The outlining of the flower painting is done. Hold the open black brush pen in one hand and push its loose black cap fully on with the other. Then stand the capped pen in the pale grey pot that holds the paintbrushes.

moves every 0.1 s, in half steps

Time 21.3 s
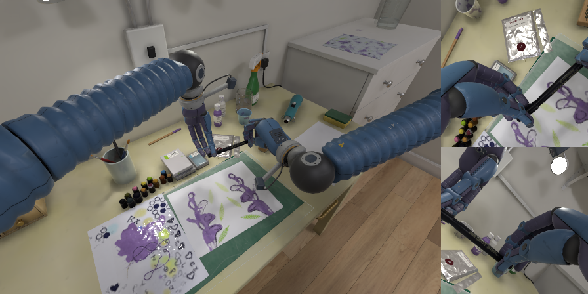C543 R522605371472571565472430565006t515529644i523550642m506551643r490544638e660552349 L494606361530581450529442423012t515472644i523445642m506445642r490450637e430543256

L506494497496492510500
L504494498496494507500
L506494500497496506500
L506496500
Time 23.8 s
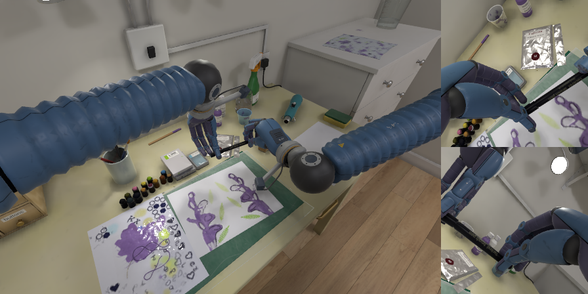C543 R522605371472571565472430565006t515529644i523550642m506551643r490544638e660552349 L496606360526593474545465418025t515479644i523438642m506438642r490438637e425535250

L504496487530490506500
L504496487530492506500e484484479
L502498489527492506500
L502498491519494503500
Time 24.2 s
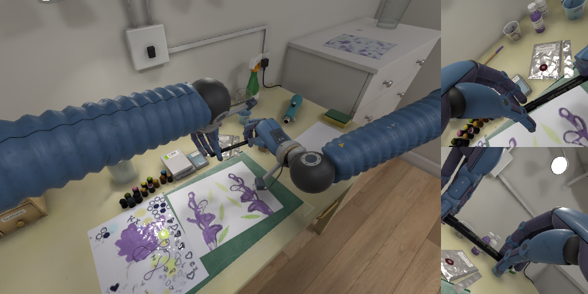C543 R522605371472571565472430565006t515529644i523550642m506551643r490544638e660552349 L496607359522598499553487416025t515479644i523438642m506438642r490438637e421530244

hold
L500496497503500500500
L500496497
hold
Lt500496500i500504500m500503500r500504500
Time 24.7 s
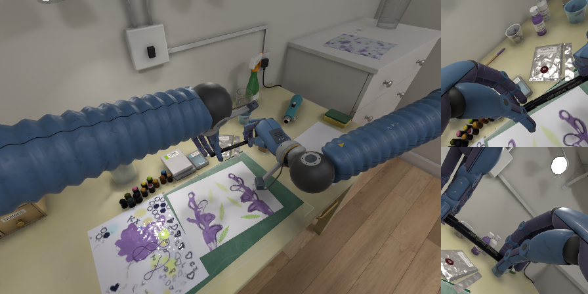C543 R522605371472571565472430565006t515529644i523550642m506551643r490544638e660552349 L496607359522598501553489416025t515479644i523438642m506438642r490438637e420530243

Lt500495500i500506500m500505500r500505500
Lt500495500r500505500
Lt500495500i500506500m500505501r500505500
Lt500501500i500506500m500505500r500505500
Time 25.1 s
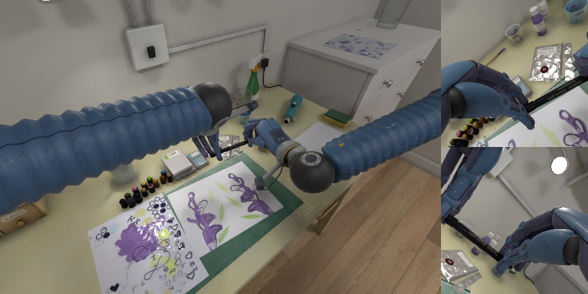C543 R522605371472571565472430565006t515529644i523550642m506551643r490544638e660552349 L496607359522598501553489416016t515474644i523444643m506443642r490443638e420530243

Lt500499500i500502499m499500500r500505500
Lt500489500i498505497m499502498r500504500
Lt501476498i498509495m500503497
Lt502470497i497513494m500507496
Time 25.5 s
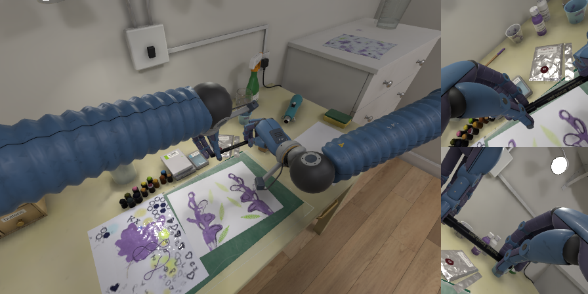C543 R522605371472571565472430565006t514529644i523550642m506551643r490544638e660552349 L496607359522598501553489416014t515473644i523445642m506444642r490448638e420530243

Ri499495498m499493496 Li498514494m500509496
Lt503474497i497517494m499513495r500503500
Lt504476497i497517493
hold
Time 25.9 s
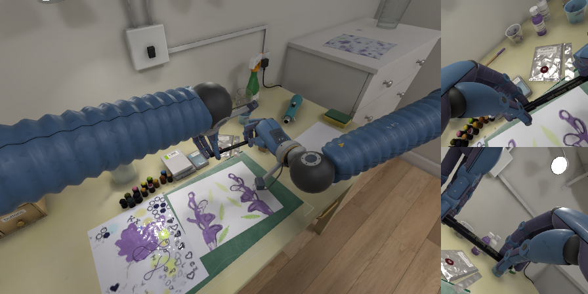C543 R522605371472571565472430565006t514529644i523550642m506551643r490544638e660552349 L496607359522598501553489416009t514468644i523445643m506443643r490451638e420530243

Li497517492
hold
hold
L499496499491500495500
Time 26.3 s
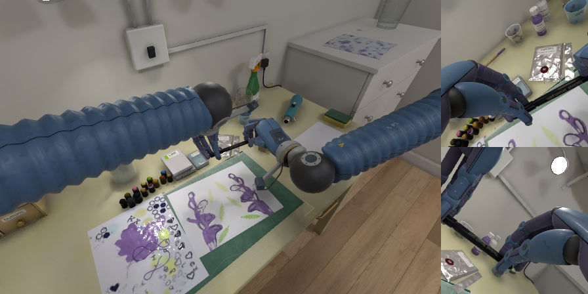C543 R522605371472571565472430565006t514529644i523550642m506551643r490544638e660552349 L496607359522598501553489416009t514468644i523445643m506443643r490452638e420530243

L497496503481500491500
L497498506474500490500
L499498504471500487500
L497498503471500487500e524524530
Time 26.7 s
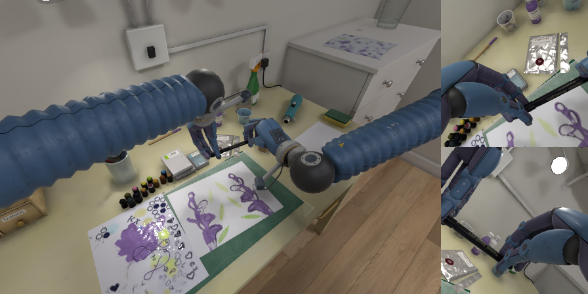C543 R522605371472571565472430565006t514529644i523550642m506551643r490544638e660552349 L496607360529594484552470420009t514468644i523445643m506443643r490452638e422534247

L494498503471502487500
L499498504473502486500
L499500504473500486500
L497498503474500487500
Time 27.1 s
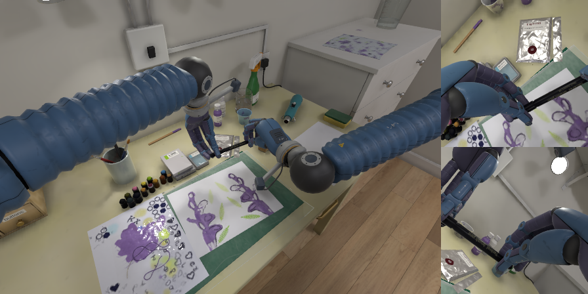C543 R522605371472571565472430565006t514529644i523550642m506551643r490544638e660552349 L496607360537587467547451427009t514468644i523445643m506443643r490452638e427539252

L499498501477502490500
hold
hold
L498496496500500500500
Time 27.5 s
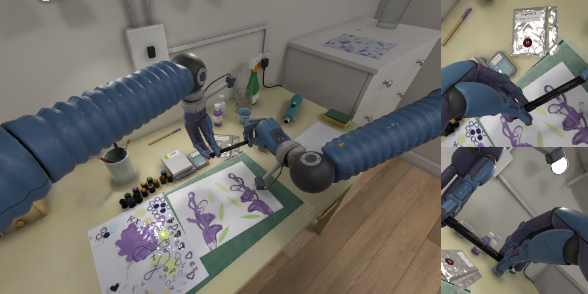C543 R522605371472571565472430565006t514529644i523550642m506551643r490544638e660552349 L496607360542579456544439433009t514468644i523445643m506443643r490452638e429542255

Rm500494497
Rt501511500i499496498m500496498
Rt500504500i500499499m500498499
Rt500499500i500501500m499500500 Lt503475497i497518492m500512494
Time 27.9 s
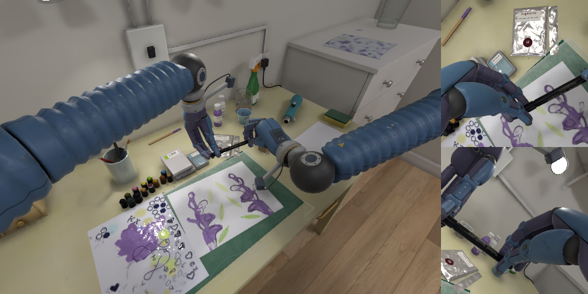C543 R522605371472571565472430565007t514529644i523550642m506551643r490544638e660552349 L496607360542579455543439434009t514468644i523445643m506443643r490452638e429543255

Rm500501500r500501500 L500496497
Rt500499500i500501500r500502500
Rt500499500i500501500m500501500
Rt500497500i500503500m500503499r500504500
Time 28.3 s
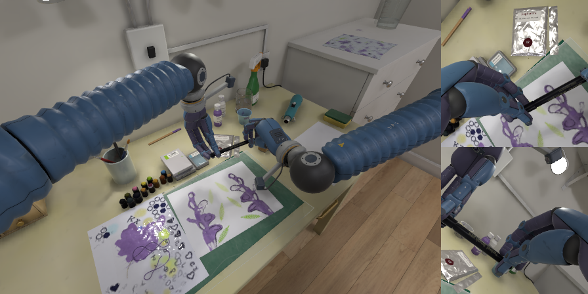C543 R522605371472571565472430565010t514527644i523552642m506553643r490546638e660552349 L496607360542579455544439434009t514468644i524446643m506443643r490452638e429543255

Rt500493500i500508500m500508499r500509500
Ri500508500m500508499r500511500
Rt501496500r500512500
Rt501500500m500502500
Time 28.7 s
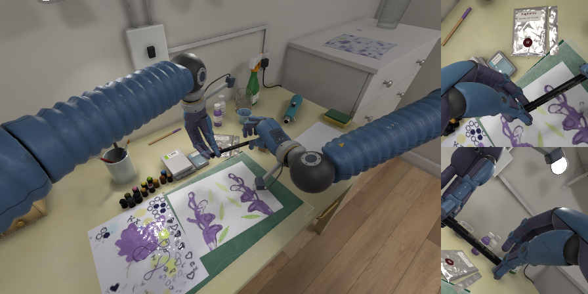C543 R522605371472571565472430565024t515521644i523560642m506561642r490559637e660552349 L496607360542579455544439434009t514468644i524446643m506443643r490452638e429543255

Ri500501500
hold
hold
R500498497500500503500 Lt504475497m499513493
R503502500495496512500
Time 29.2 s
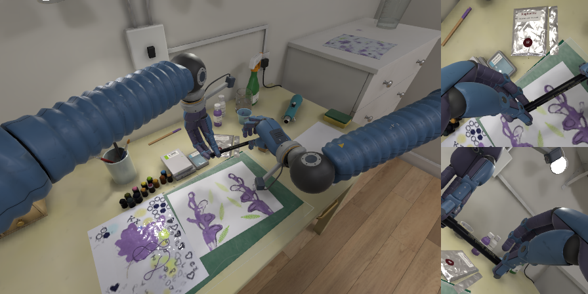C543 R522605371471571564473430566023t515522644i523561642m506561642r490561638e660552349 L496607360542579455544439434009t515468645i524446643m506444643r490452638e429543255

R504506501491494519500
R506508503491494522500
R504506501491494519500 L500496497
R501502499495496512500
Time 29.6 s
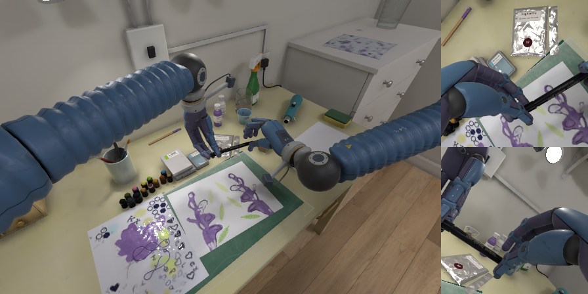C543 R522608372458570557480431570023t515522644i523561642m506561642r490561638e667556346 L496607360542579455544439434009t515468645i524446643m506444642r490452638e429543255

hold
hold
hold
R500500500499498504500e504498498
R500504500496496507500
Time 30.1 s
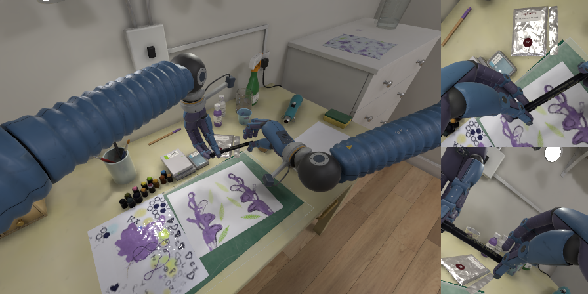C543 R522608372456570557481431570023t515522644i523561642m506561642r490561638e668557345 L496607360542579455544439434009t515468645i524446643m506444642r490452638e429543255

R501506501496496510500
R500506500496496510500
R500502500
hold
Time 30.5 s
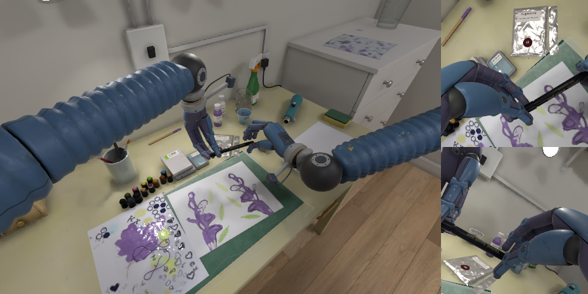C543 R522610372451568554483432571023t515522644i523561642m506561642r490561638e670558344 L496607360542579455544439434009t515468645i524446643m506444642r490452638e429543255

hold
Rt500502500i500499500m500499500r500498500
Rt500505499i500496500m500495500r500495500
R499496499t500505499r500495500
Rt500505499i500496500m500495500r500495500
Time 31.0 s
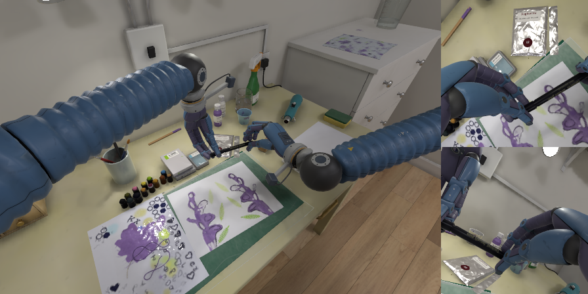C543 R522610372451568554483432571013t515529644i523557642m506557642r490557638e670558344 L496607360542579455544439434009t515468645i524446643m506444642r490452638e429543255

Rt500505499i500496500m500495500r500495500
Rt499499500i500496501m501500500r500495500
Rt500501500i500501500m500499499r500496500
R500496497t500511500i499496498m500496498
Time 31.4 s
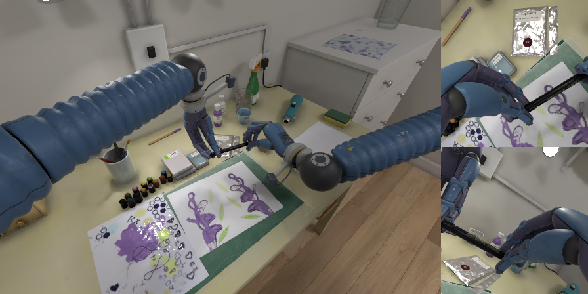C543 R522610372451568554483432571012t515529644i523555642m506557642r490551638e670558344 L496607360542579455544439434009t515468645i524446643m506444642r490452638e429543255

Rt501523498i498491496m499493497
Rt502530496i497486494m500491496
hold
Ri498485494m500489496
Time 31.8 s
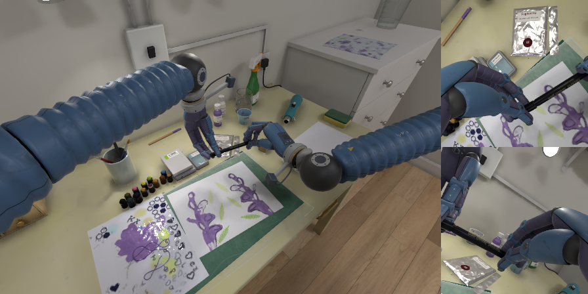C543 R522610372451568554483432571007t514534644i522555642m506557643r490551638e670558344 L496607360542579455544439434009t515468645i524446643m506444642r490452638e429543255

Rt504526496m499489495
hold
hold
hold
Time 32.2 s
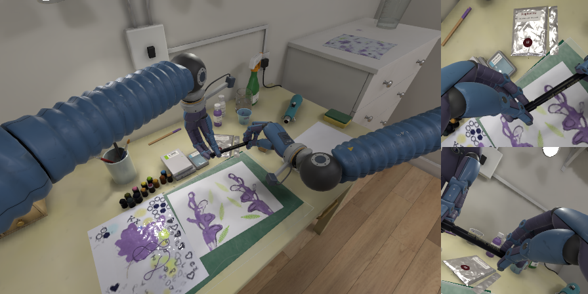C543 R522610372451568554483432571007t514534644i524555642m506557643r490551638e670558344 L496607360542579455544439434009t515468645i524446643m506444642r490452638e429543255

R497492497503502494500 L501496499499502501500
R496488499507504487500 L501496499497502506500
R494486500509504484500 L501496499497502506500
R494486500509504484500 L503496500497504506500
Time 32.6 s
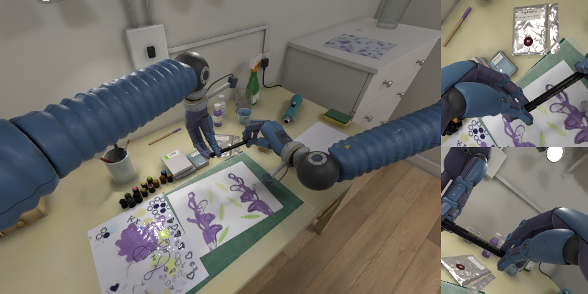C543 R521608373458570558479430568007t514534644i524555642m506557643r490551638e667557346 L496607361539579453545439434009t515468645i524446643m506444642r490452638e431542256

L506496500
R499494499 L510494501e519500515
Re494498503 L511494502e517500511
L513494504
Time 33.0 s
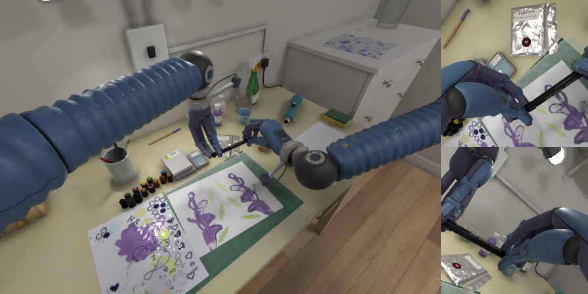C543 R522608374460570559477430568007t513534644i524555642m506557643r490551638e666556346 L498607361537580452545440434009t514468645i524446643m505444642r490452638e433541258

Rt506526496m500488494 L513494504
L516496504
L517496505
L519494506
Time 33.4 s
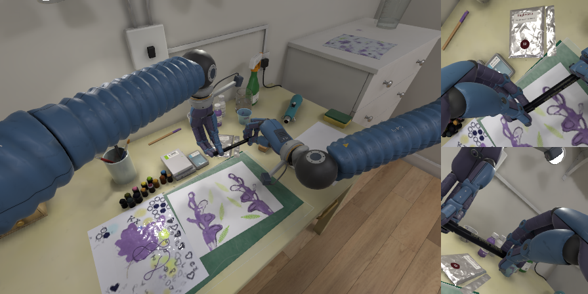C543 R522608374461570560478430568007t512535644i524555642m506557643r490551638e666555346 L499607362537580452545440434009t513468645i524446643m505444642r489452638e435541259

Rt509526496i497485493 L521494506
Rt505526496i497486494m500490495 L524494506t504474496i497516493m500509496
L524496506
L524496506
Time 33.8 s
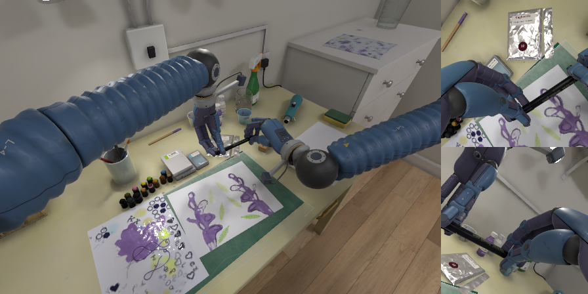C543 R523608374461570560478430568006t510536644i523556642m506558643r489552638e667555346 L501607364537580452546440435008t511468644i524446643m505443643r489450638e437541260

hold
hold
hold
L513492498
L507492495
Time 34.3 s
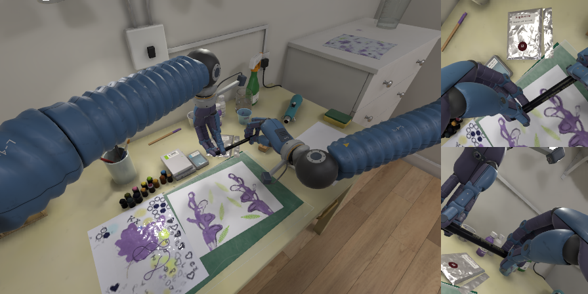C543 R523608374461570560478430568006t510536644i523556643m506558644r489553638e666555346 L501607363537580452546440435008t511467644i524445643m505443643r489450639e437541260

L500494494
L497494492
L495494490
L494496492e501500501
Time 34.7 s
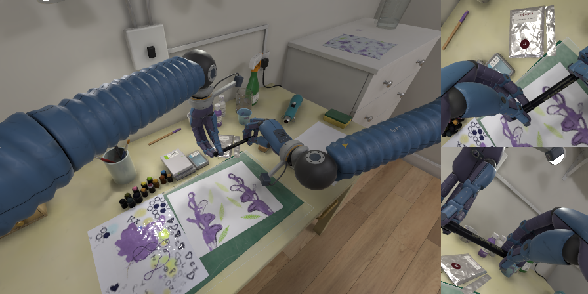C543 R522608374461570559478430568006t511536644i523556643m506558643r489552638e666555346 L499607362537580452545440434009t512468644i524445643m506443643r489451638e435541259

L495496493e503504503
Le504508504
L500496497
Rt504525495
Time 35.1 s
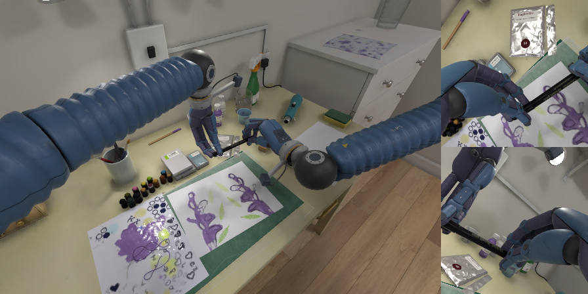C543 R521608373460570559477430568006t511536644i523556643m506558643r489552638e665555346 L498606362537580453545440434009t512468644i524445643m506443643r490451638e434540258

hold
L500496497t503475496r500500499
L498496496
hold
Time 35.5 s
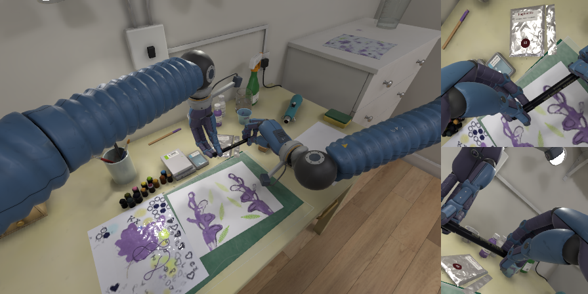C543 R521608373460570559477430568006t511536643i523556643m506558643r489552638e665555347 L498607361537580452545440434009t512467644i524445643m506443643r489451638e434541258

Rt504520498i498488495m499490496 L496496496
hold
L498496496
Rt504524496i497486494m500490495
Rt504525496m500489495
Rt503519497i498489495m500492496
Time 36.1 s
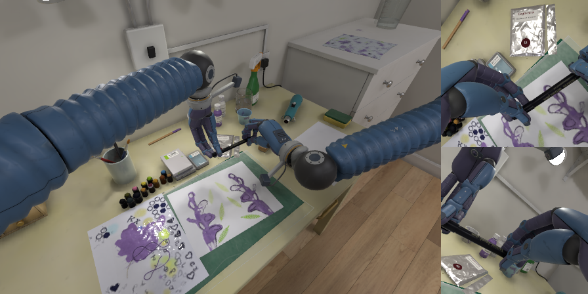C543 R521608373460570559477430568006t511536644i523556643m506558644r489552638e665555347 L498607361537580453545440434009t512467644i524445643m506443643r489451637e434541258

Rt501506500i500496499m499497499r500499500 Lt502475497i496517492r500500501
Rt500499500i501500500m499500500r500501500
Ri500501500m499501500
Rt500499500r500502500
Ri499501499m500501499r500502500
Rt500497501i500503500m500503500r500504500
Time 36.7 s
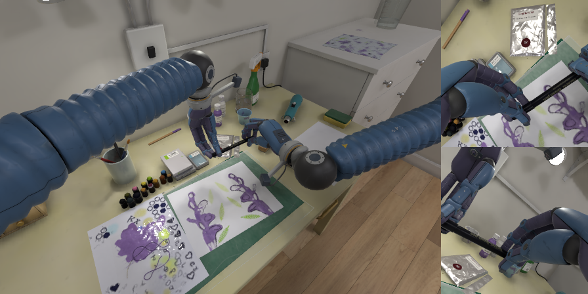C543 R521608373460570559477430568011t511533644i524558643m506560644r489553638e665555346 L498607361537580452545440434008t511467644i524445643m506443643r489450638e434541258

Rt501490501i500507499m500506499r500508500
Rt502485501i500509500m500507499r500511500
Rt503485500i499509500m500508499r500511500
Rt502489499i499507500m500506499r500509500
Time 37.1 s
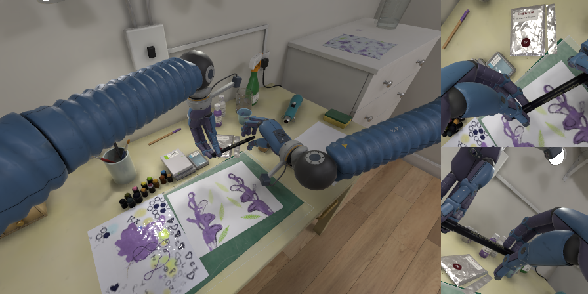C543 R521608373460570559477430568033t513519645i523567642m506567643r489564638e665555346 L498607361537580452545440434008t510467644i524446643m506442643r489450639e434541258

Ri500503500m500503499
Ri500500499m500500499
R500494497i500499500m500499500
R501492496i500499500m500499500 Lm500512494r500502499
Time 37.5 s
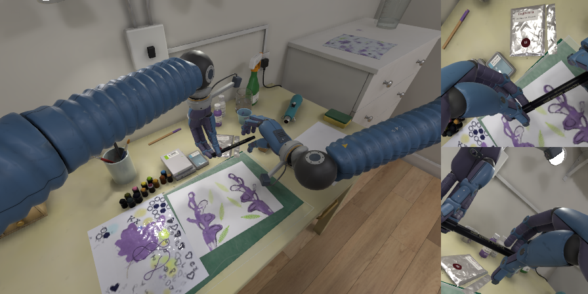C543 R521608373460570559477430568040t514515644i523570642m506570642r489570638e665555346 L498607361537580452545440434008t510467644i524446643m506442643r489450639e434541258

R508486491
R516478485
R529468486
R542460493
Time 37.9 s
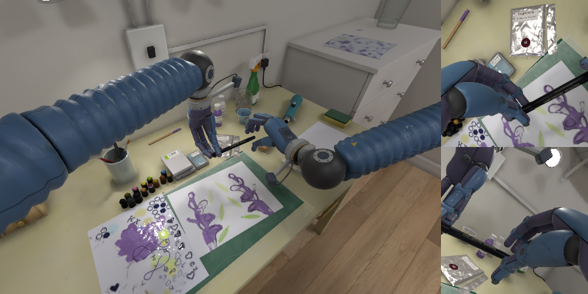C543 R524605371460570559477430568039t514515644i523569642m506569642r489570638e670555344 L498607361537580452544440434008t510467644i524446643m506443643r489450638e434541258

R558454505
R570452513
R563456514
R543468510
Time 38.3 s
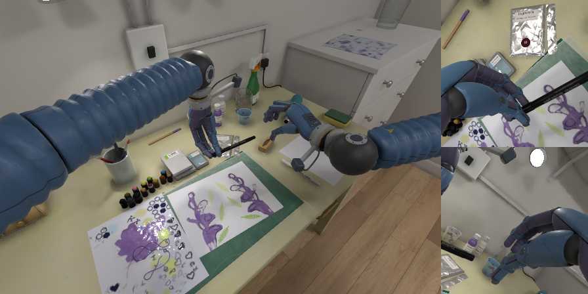C543 R538595374460570559477430568039t514515644i523569642m506569642r489570638e687557333 L498607361537580452545440434008t510467644i524446643m506443643r489450638e433541258

R521482503 Lt505475497i497516493
hold
hold
hold
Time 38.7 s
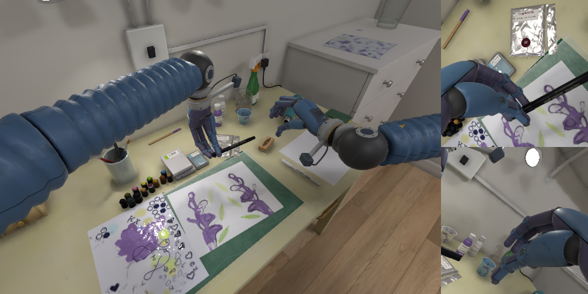C543 R541593375460570559477430568039t514515644i523569642m506569642r489570638e690558331 L498607361537580452544440434008t511467644i524446643m506443643r489450638e433541258

R500494497 L500494497
R500486497 L500486497e507518510
R500474497501500501500e501502499 L500474497e505530507
R500462497e503500497 L500460497e507530507
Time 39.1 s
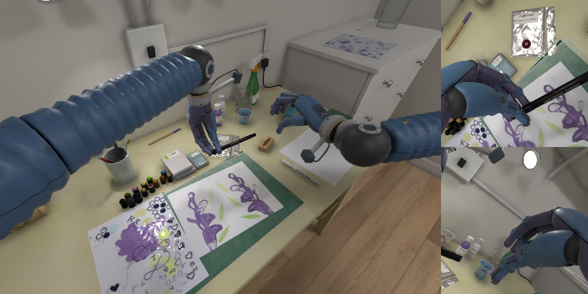C543 R541590375460570560478430567039t514515644i523569642m506569642r489570638e691558330 L498603361537580452545440434008t511467644i524446643m506443643r489450638e433543258

R500454497e504494496 L500452497e512522505
R500442497e501484496 L501444496501500501500e514512505
R501454496e500480497 L501456496e517504505
R500458497e500478497 L500462497e519498506
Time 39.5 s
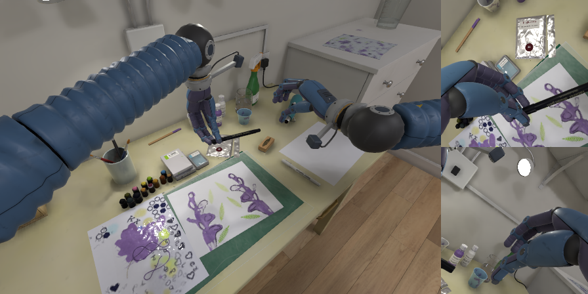C543 R541581374460570560478430567039t514515644i523569642m506569642r489570638e691554329 L498594361537580453545440433008t510467644i524447643m506443643r489451638e434545258

R499460499e499476499 L499460499e519492506
R500466497e499478499 L498466496t506475497i497514494e517494505
R500466497e500478497 L500466497e517490505
R500462497e500478497 L500462497e519488506
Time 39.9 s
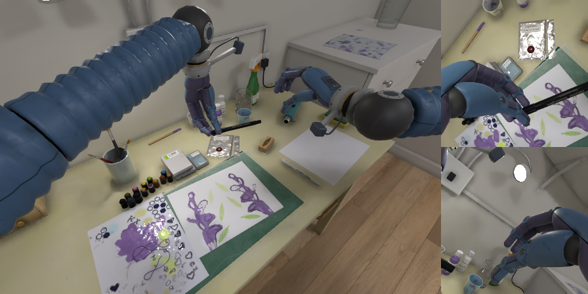C543 R541572375460570560478430567039t514515644i523569642m506569642r489570638e692549329 L498585361537580453545440434008t511467644i524447643m506443643r489451638e436542257

R500464497e499478499 L501466496e519490506
R500466497e499478499 L501468496e519490506
R497464497e499480499 L500464497e519488506
R498464496e499480499 L500464497e520488505
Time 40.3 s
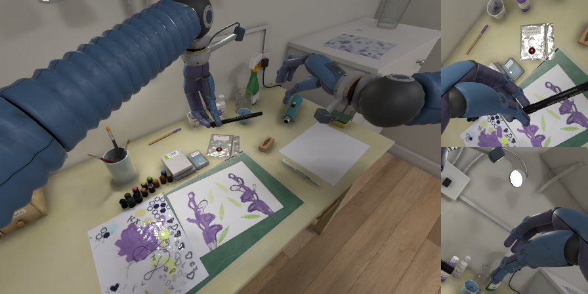C543 R541565375460570560478430567039t514515644i523569642m506569642r489570638e691544328 L498578361537580453545440434008t511467644i524447643m506443643r489451638e437539257

R498462496e500476497 L500462497e520486505
R500458497e500474497 L500460497e521486506
R500460497e500476497 L498460496e521486506
R500458497e500478497 L498462496499500499500e521488506
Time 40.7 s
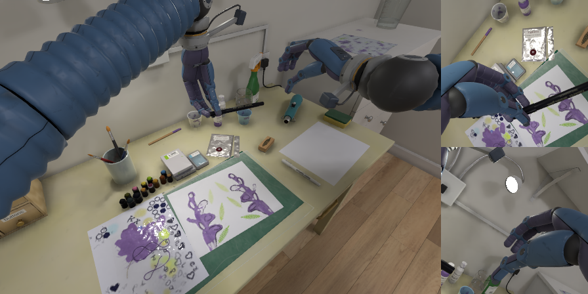C543 R541557375460570559478430567039t514515644i523569642m506569642r489570638e691539327 L498570361537580453545440434008t511467644i524447643m506443643r489451638e440535257

R499460499e500482497 L500462497e523490508
R499466499e498488496 L500468497e524498509
R500472497e498490496 L500472497e526500507
R500482497e500500494 L500480497e526508507
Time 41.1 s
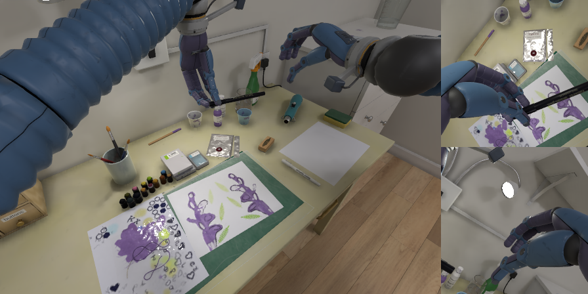C543 R541551375460570559478430567039t514515644i523569642m506569642r489570638e691535327 L498564361538580452545440434008t511467644i524447643m506443643r489451638e443534257

R500492497501500499500e498512496 L500494497e521518506
hold
hold
R498492496500500500500
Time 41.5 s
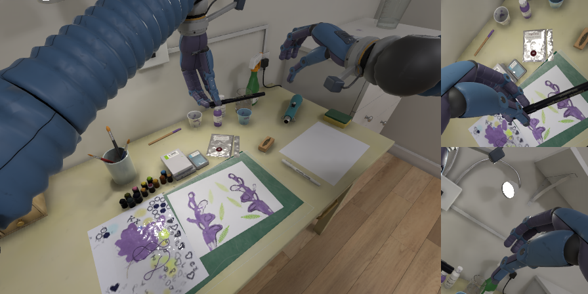C543 R541551375460570560477430567039t514515644i523569642m506569642r489570638e691537326 L498565362537580452545440434008t511467644i524447643m506443643r489451638e444536257

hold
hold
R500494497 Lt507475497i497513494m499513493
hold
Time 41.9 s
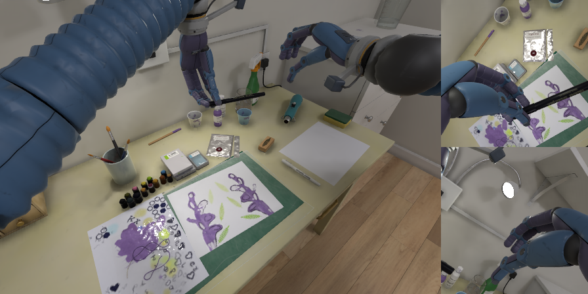C543 R541551375460570560477430567039t514515644i523569642m506569642r489570638e691536326 L498564361537580452545440434008t512467644i524447643m506443643r489451638e444536257

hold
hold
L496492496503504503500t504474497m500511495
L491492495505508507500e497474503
